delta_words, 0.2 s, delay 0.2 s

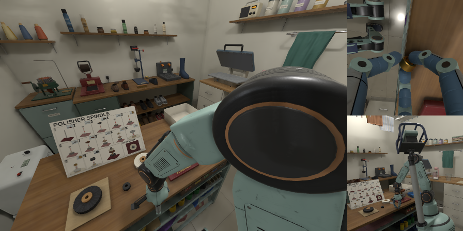R -66 598 223, 0 100 0, -16 0 99, 15, tips 0 -15 147, 13 7 147, -15 8 147. Base. Camera 613, 0 54 84, 100 0 0

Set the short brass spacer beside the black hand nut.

R tipaway 0 close 15t500509500i492495500m507496500 B500500500
